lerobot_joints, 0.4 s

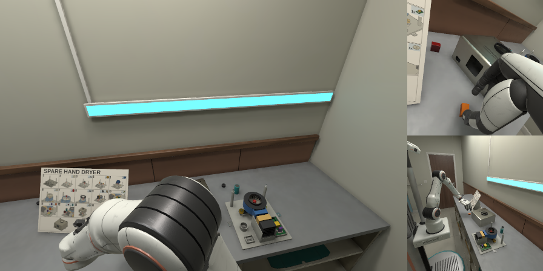R joints -52 23 113 -74 75 120, 506 285 76, 20 -3 -98, 59 -79 14, 22, tips 22 36 176, 22 97 178, 9 62 105, -14 57 94, -31 55 85. Torso joints 541. Base. Camera 30 136 776, 86 -21 -47, -24 -97 0
{"j1.pos": -52.1, "j2.pos": 23.2, "j3.pos": 113.1, "j4.pos": -73.9, "j5.pos": 74.6, "j6.pos": 120.2, "grip.pos": 16, "thumb_x.pos": 21.5, "thumb_y.pos": 36.5, "thumb_z.pos": 176.2, "index_x.pos": 21.7, "index_y.pos": 97.3, "index_z.pos": 178.0, "middle_x.pos": 8.9, "middle_y.pos": 62.0, "middle_z.pos": 105.0, "ring_x.pos": -14.0, "ring_y.pos": 57.0, "ring_z.pos": 94.0, "little_x.pos": -30.6, "little_y.pos": 55.2, "little_z.pos": 84.5, "t1.pos": 540.9, "forward.pos": 0.0, "left.pos": 0.0, "turn_left.pos": 0.0}

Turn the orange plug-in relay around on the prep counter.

{"j1.pos": -52.7, "j2.pos": 30.5, "j3.pos": 103.6, "j4.pos": -72.0, "j5.pos": 88.5, "j6.pos": 124.2, "grip.pos": 17, "thumb_x.pos": 21.2, "thumb_y.pos": 36.7, "thumb_z.pos": 176.5, "index_x.pos": 21.7, "index_y.pos": 96.9, "index_z.pos": 177.5, "middle_x.pos": 8.7, "middle_y.pos": 62.2, "middle_z.pos": 105.4, "ring_x.pos": -14.1, "ring_y.pos": 57.0, "ring_z.pos": 93.5, "little_x.pos": -30.1, "little_y.pos": 55.6, "little_z.pos": 84.4, "t1.pos": 540.9, "forward.pos": 0.2, "left.pos": 0.0, "turn_left.pos": 0.0}
